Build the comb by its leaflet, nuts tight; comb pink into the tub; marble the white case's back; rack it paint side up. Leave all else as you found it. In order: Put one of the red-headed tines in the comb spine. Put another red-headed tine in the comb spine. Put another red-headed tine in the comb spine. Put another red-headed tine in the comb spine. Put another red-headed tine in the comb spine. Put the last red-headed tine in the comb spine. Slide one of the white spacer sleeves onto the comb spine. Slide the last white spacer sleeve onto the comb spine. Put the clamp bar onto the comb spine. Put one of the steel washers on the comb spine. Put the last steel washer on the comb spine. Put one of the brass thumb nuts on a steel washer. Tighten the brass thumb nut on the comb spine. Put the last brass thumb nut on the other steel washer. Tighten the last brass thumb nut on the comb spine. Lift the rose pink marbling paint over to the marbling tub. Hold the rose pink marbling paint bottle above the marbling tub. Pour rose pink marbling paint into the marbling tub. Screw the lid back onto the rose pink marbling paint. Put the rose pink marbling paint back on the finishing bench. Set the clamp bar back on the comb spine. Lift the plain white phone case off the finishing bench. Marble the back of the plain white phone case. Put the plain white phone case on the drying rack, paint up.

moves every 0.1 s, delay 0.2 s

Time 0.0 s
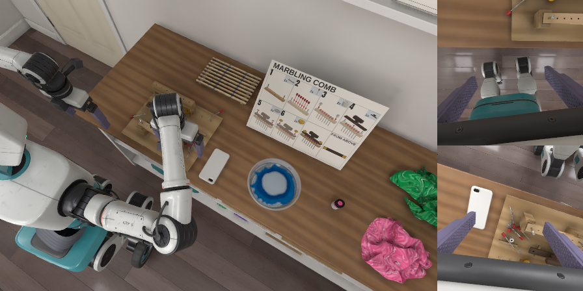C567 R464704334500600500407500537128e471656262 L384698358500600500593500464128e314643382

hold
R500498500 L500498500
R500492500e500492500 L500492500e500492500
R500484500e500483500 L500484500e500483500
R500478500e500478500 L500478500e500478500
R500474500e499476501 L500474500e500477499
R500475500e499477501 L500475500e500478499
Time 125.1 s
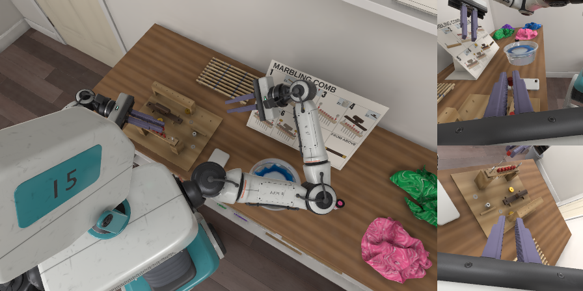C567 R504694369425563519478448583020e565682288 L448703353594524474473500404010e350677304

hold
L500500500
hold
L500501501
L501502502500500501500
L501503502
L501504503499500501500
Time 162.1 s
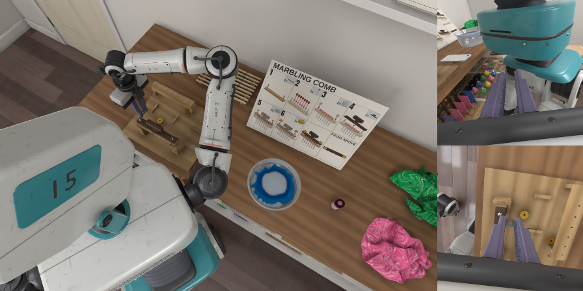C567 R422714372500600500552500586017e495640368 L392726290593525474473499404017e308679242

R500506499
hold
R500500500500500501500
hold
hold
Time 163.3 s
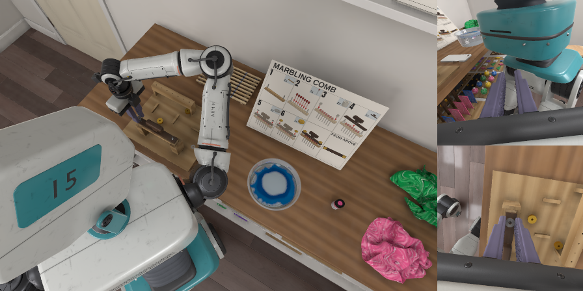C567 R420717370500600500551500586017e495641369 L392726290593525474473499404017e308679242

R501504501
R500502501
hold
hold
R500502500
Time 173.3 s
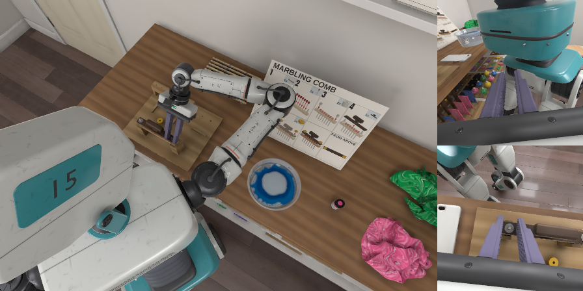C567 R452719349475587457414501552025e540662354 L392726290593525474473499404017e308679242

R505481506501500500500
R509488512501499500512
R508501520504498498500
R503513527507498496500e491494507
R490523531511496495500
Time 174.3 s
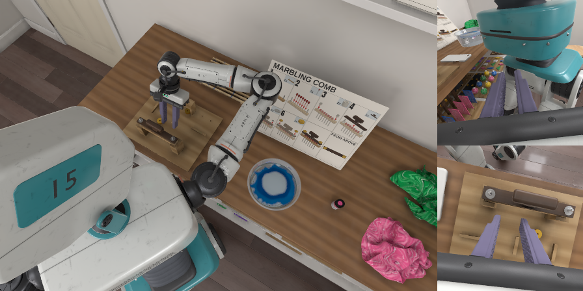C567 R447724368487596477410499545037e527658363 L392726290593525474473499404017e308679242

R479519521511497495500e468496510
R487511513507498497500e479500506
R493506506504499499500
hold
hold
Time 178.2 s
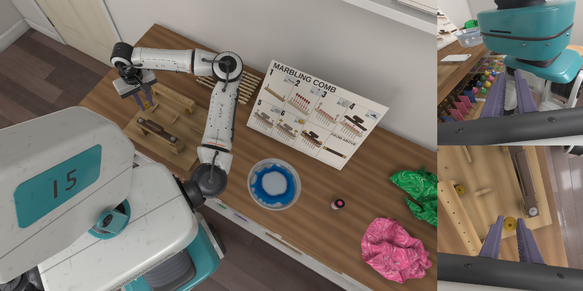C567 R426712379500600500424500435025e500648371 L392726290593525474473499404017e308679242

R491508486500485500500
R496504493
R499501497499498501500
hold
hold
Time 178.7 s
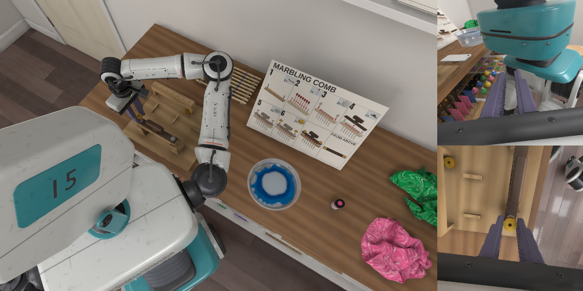C567 R420716370500600500448500414025e495649371 L392726290593525474473499404017e308679242

R500501501
R500502500
R500503500
R500504500500500499500
R500505500
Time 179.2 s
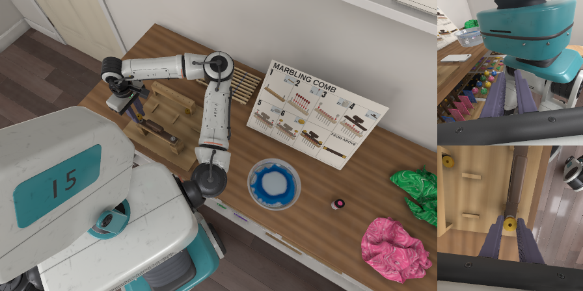C567 R420716370500600499449499414025e496649372 L392726290593525474473499404017e308679242

R500506500
R500506500
R501505500
R501503500
hold
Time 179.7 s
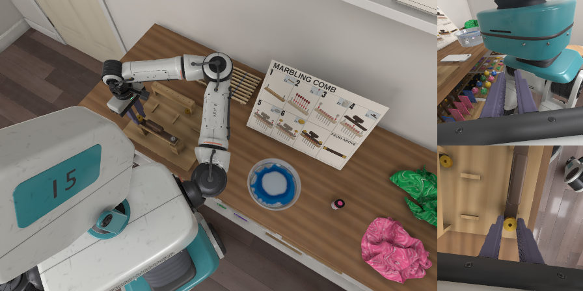C567 R420719370500600499449499414025e495650372 L392726290593525474473499404017e308679242

R500500500
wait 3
R500501500
hold
R500501500
hold
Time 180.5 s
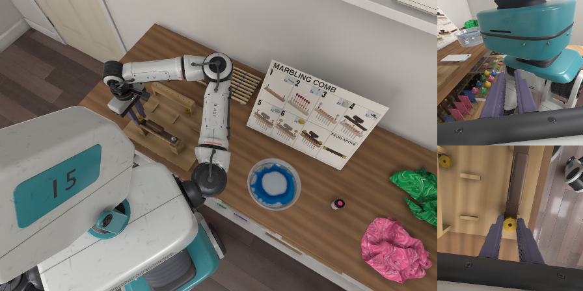C567 R421720370500600499449499414025e495651372 L392726290593525474473499404017e308679242

hold
R500500500500515500490
R500500500500531500500
R500500500500543500500e500493498
R500500500500551500500
R500500500500554500500
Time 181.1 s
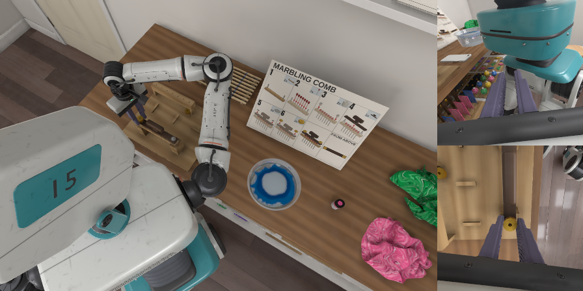C567 R421720370500600499431500428025e495651372 L392726290593525474473499404017e308679242

R500500500500555500500
R500500500500555499500e499491498
R500500500500555499500
R500500500500555500500
R500500500500555500500e500493498
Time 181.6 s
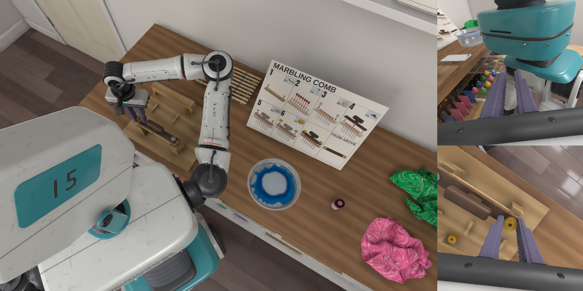C567 R420720370500600499402500521025e495647371 L392726290593525474473499404017e308679242

R500500500499555499500
R500500500499555499500
R500500500500555500500e499492497
R500500500500555500500
R500500500499555500500e498490496
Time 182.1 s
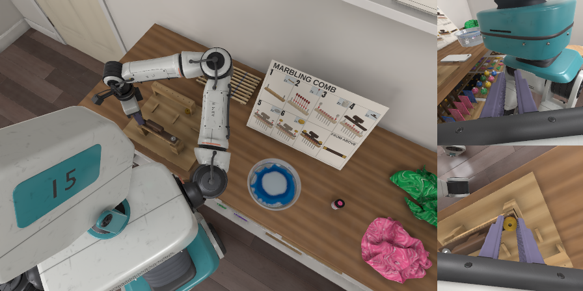C567 R420720370500600499469501595025e495643370 L392726290593525474473499404017e308679242

R500500500499555499500
R500501500500556499500
R500501500500556499500
R500501500500555500500e498488495
R500501500500555500500
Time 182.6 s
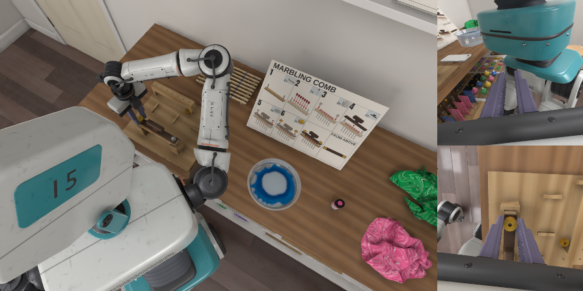C567 R420720370500600500568500574025e494638368 L392726290593525474473499404017e308679242

R500501500500555500500
R500501500500555500500
R500501500500555500500
R500501500500555500500e496487493
R500501500500555500500
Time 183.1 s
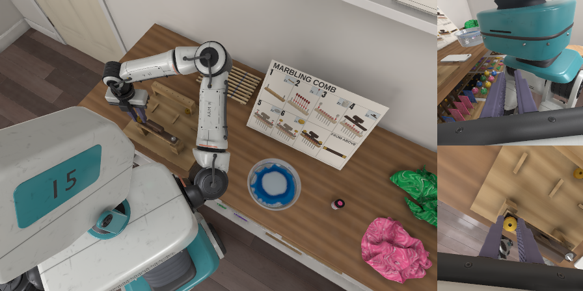C567 R421720370500600500597500478025e493633365 L392726290593525474473499404017e308679242

R500501500500554500510
R500501500501544500500
R500501500501532500500
R500501500500518500500
hold
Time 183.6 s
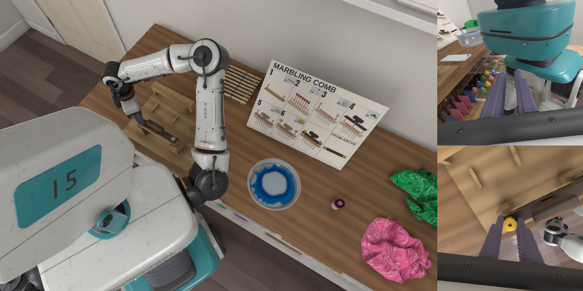C567 R421720370500600500535499406025e490626362 L392726290593525474473499404017e308679242

hold
hold
hold
hold
R500499500500485500500
R500499500500470500500
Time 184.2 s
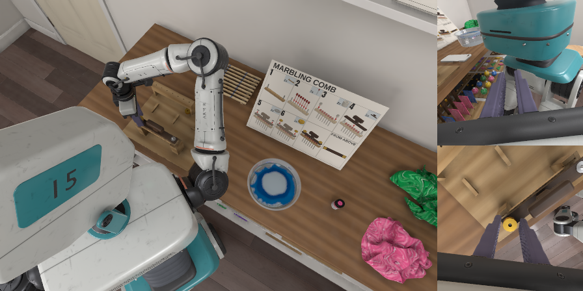C567 R421721370500600500520499402035e489625361 L392726290593525474473499404017e308679242

R500500500500458501500
R500501501500450501500
R500500501500447500500e503510506
R500500500501447500500
R499500499500447500500
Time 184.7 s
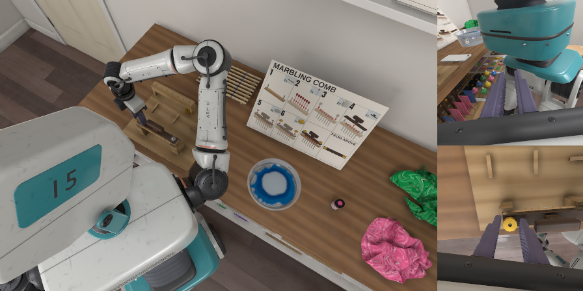C567 R421721370500600499579500438035e492630364 L392726290593525474473499404017e308679242

R500500500500446500500
R500500501500446500500e504509504
R500500500500447500500
R500500499500447500500
R500500500500447501500
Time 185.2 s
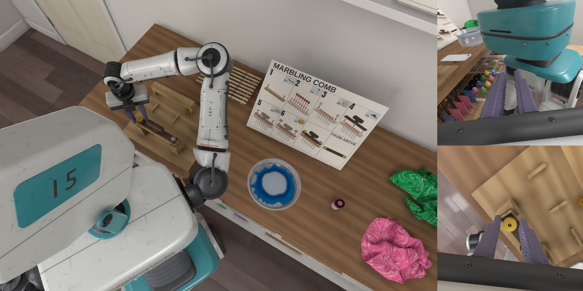C567 R420720370500600500594500535035e494636367 L392726290593525474473499404017e308679242

R500500500500446501500e503507503
R500500500500446500500
R500500500500447500500
R500500500500447500500
R500500500500446500500e500506502
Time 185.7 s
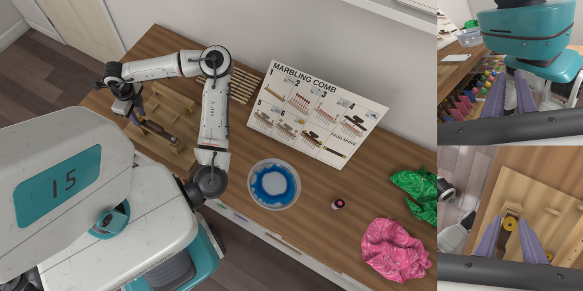C567 R420720370500600499519501598035e495640369 L392726290593525474473499404017e309679242

R500500500500446500500
R499500500500447500500
R500500500500447500500
R500500500500446500500e501504501
R500500500500446500500
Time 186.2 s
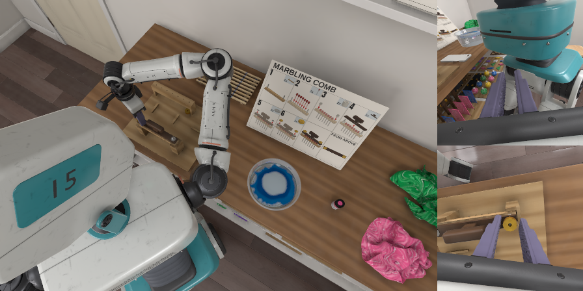C567 R420720370500600499420500559035e495646371 L392726290593525474473499404017e308679242

R500500500500447500500
R500500500500447500500
R500500500500446500500
R500500500500446500500e500503501
R500500500500447500500
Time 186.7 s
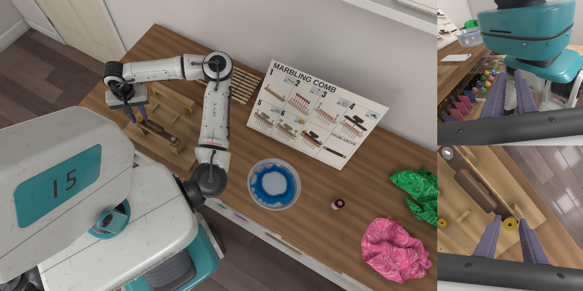C567 R420720370500600499404500472035e495649371 L392726290593525474473499404017e308679242

R500500500500449500466
R500500500500457500500
R500500500500468500500
R500500500501483500500
hold
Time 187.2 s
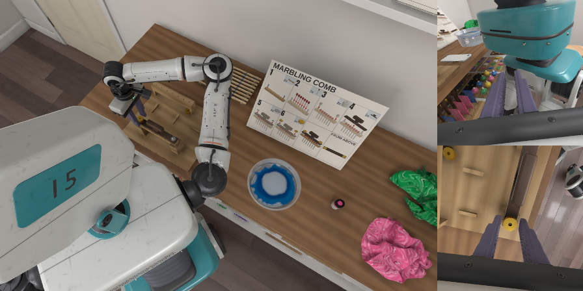C567 R420720370500600499463499407035e495652372 L392726290593525474473499404017e308679242

R500500500500499500500
hold
hold
hold
R500500500500515500500e501496499
R500500500500531500500
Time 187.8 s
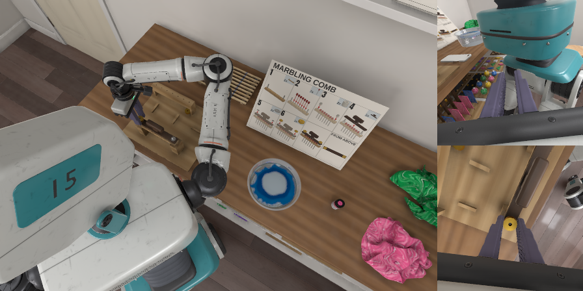C567 R420720370500600500473500404025e495652372 L392726290593525474473499404017e308679242

R500500500500542500500
R500500500500549500500e500493498
R500500500500553500500
R500500500500554500500
R500500500500554500500
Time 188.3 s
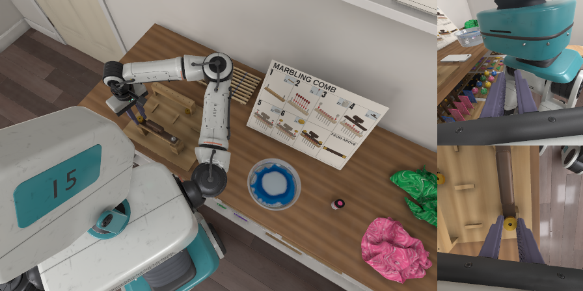C567 R420720370500600499423500436025e495650372 L392726290593525474473499404017e308679242

R500500500499553500500e499492498
R500500500499553500500
R500500500500554500500
R500500500500554499500
R500500500499553499500e498492498
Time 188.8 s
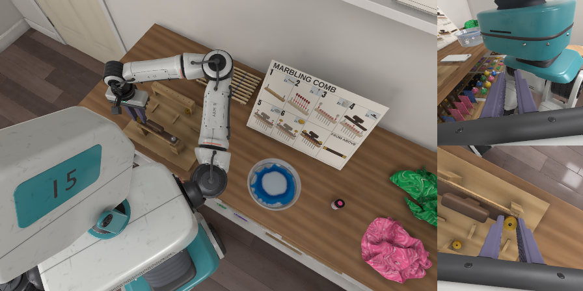C567 R420720370499600499409500542025e496646371 L392726290593525474473499404017e308679242

R500500500500553500500
R500501499500554500500
R500500499500554500500
R500500500499554500500e499492497
R500501500499554500500
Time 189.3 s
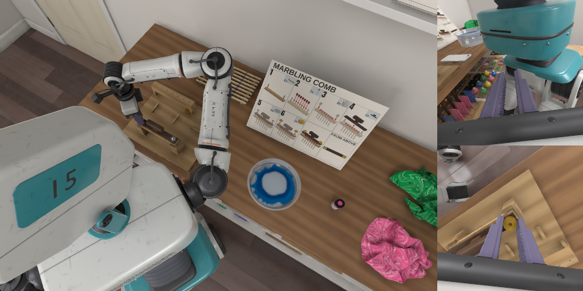C567 R420720370500600500489500599025e495642370 L392726290593525474473499404017e308679242

R500501500500553500500
R500501500500553500500e497489496
R500501500500554500500
R500501500500554500500
R500501500500554500500
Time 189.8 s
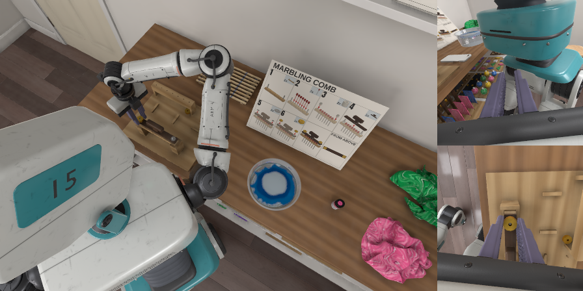C567 R420720370500600500579501562025e494637368 L392726290593525474473499404017e308679242

R500501500500553500500e497489495
R500501500500553500500
R500501500500554500500
R500501500500554500500
R500501500501553500500e496487492
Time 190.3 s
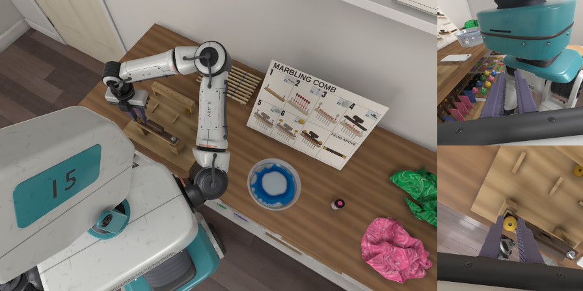C567 R420720370500600499597500475025e492633366 L392726290593525474473499404017e308679242

R501501500501552500510
R501501501500543500500
R501501501500531500500
R500501500501517500500
R499499500
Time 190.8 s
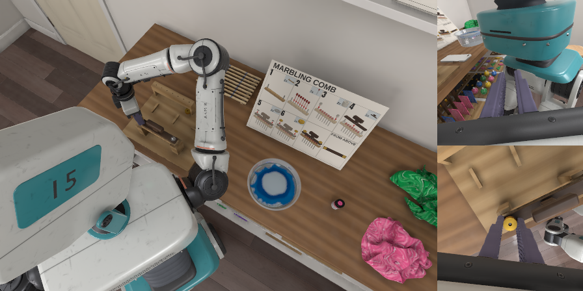C567 R420720370500600499535499406025e490627362 L392726290593525474473499404017e308679242

hold
hold
R500500500
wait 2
R500500500500486500500
R500500500500470500500
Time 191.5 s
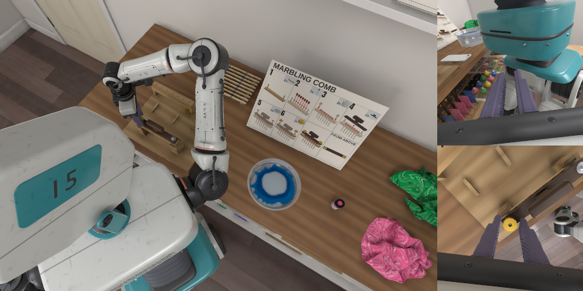C567 R421721370500600500521500402035e490626361 L392726290593525474473499404017e308679242

R500501500499458500500
R500500500500451500500
R500500500500447500500e504509505
R500500500500446500500
R500500500500447500500
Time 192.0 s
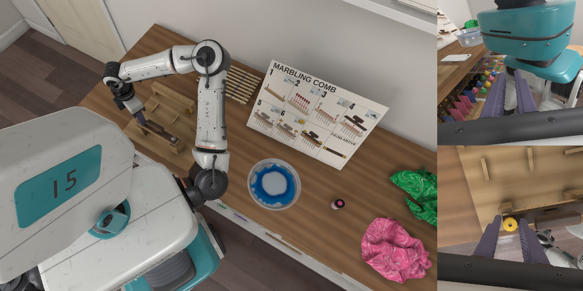C567 R420721370500600500572500430035e492630364 L392726290593525474473499404017e308679242

R500500500500447501500
R500500500500446501500
R500501500500446500500e502508504
R500501500500447500500
R499500500500447500500
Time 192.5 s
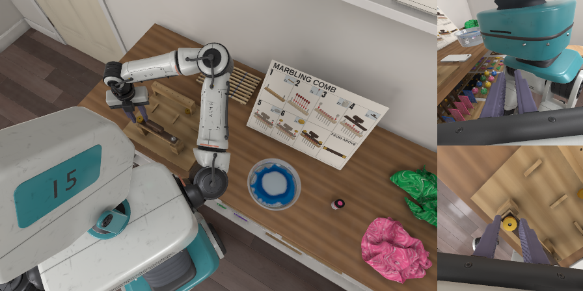C567 R420720370499600500597501525035e494637367 L392726290593525474473499404017e308679242

R500500500500446500500
R500500500500446500500e502506502
R500500500500447500500
R500499500500447500500
R500500500500447500500
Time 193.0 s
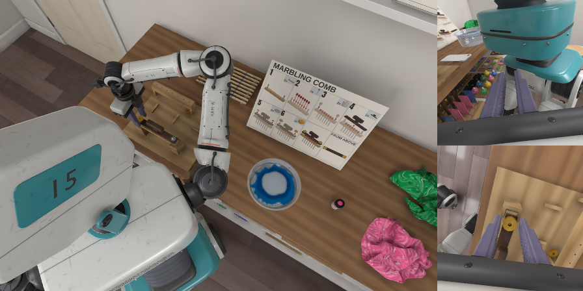C567 R421721370500600499529501596035e495641369 L392726290593525474473499404017e308679242

R500501500500446500500e501506502
R500500500500446501500
R500500500500447500500
R500500500500447500500
R500501500500446500500e500506502
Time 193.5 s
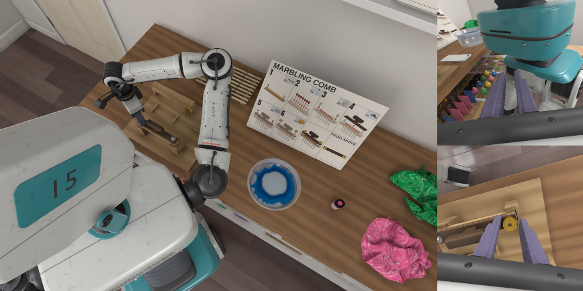C567 R420720370500600499433500574035e495645370 L392726290593525474473499404017e308679242

R500500500500446500500
R500500500500446500500
R500500500500447500500e500504501
R500500500500447500500
R500500500500446500500
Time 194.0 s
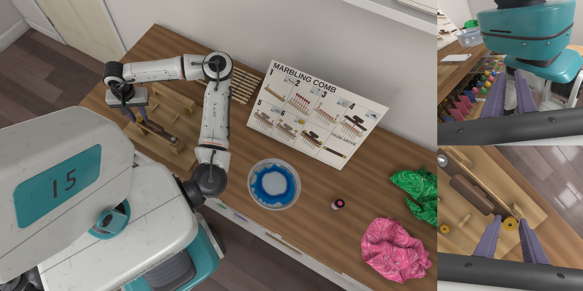C567 R420721370500600499402500481035e496649372 L392726290593525474473499404017e308679242

R500500500500448500466
R500500500501457500500e500501500
R500500500501469500500
R500500500500483500500
hold
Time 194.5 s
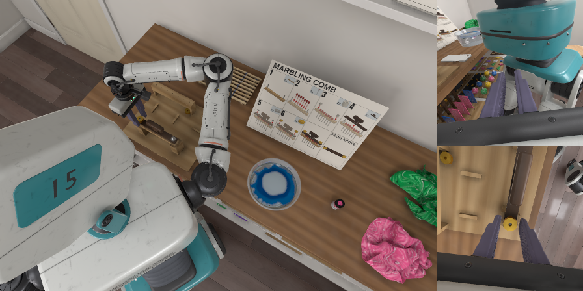C567 R420721370500600500464500407026e496652372 L392726290593525474473499404017e308679242

hold
R500500500
hold
hold
R500500500500514500500
R500500500500530500500
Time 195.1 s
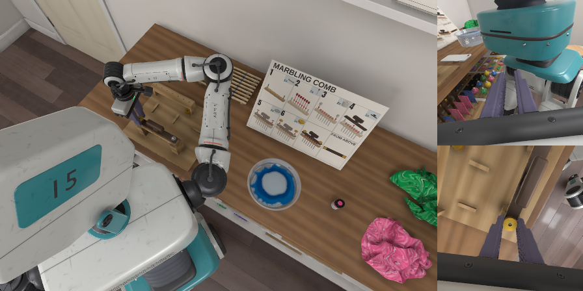C567 R420721370500600500472500404024e496652372 L392726290593525474473499404017e308679242

R500500500500542500500
R500500500500550500500e500494499
R500500500500553500500
R500500500500553500500
R500500500499554500500e500493498
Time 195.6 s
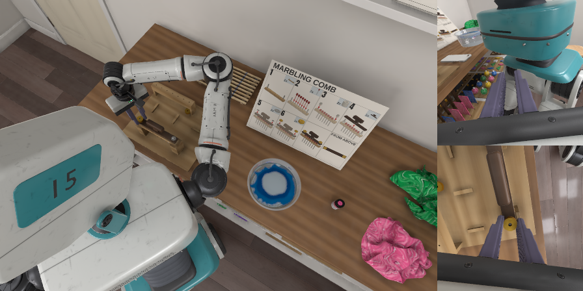C567 R421721370500600500417500444024e495650372 L392726290593525474473499404017e308679242

R500500500500554500500
R500500499500553500500
R500500499500553500500
R500500500500554500500e501493498
R500500500500554500500
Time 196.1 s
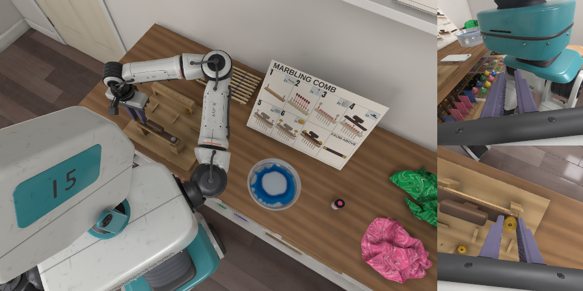C567 R420721370500600499409501542024e495647371 L392726290593525474473499404017e308679242

R500500500500554500500e500491497
R500500500500554500500
R500500500500553500500
R500500500500553500500
R500500500500554500500e499489496
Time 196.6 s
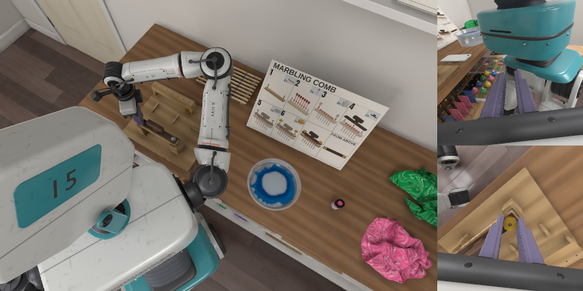C567 R421721370500600499489501599024e495643370 L392726290593525474473499404017e308679242

R500500500500554500500
R500500500500554500500
R500500500500553500500
R500500500500553500500
R500500500500554500500e496488495
